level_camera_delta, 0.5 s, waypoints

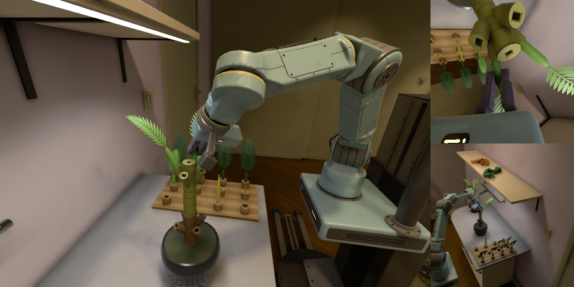R -44 190 420, -44 81 40, -88 -30 -36, 11. Base. Camera 1313, 1 38 92, 100 -3 0

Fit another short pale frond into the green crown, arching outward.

R499500499501499498489
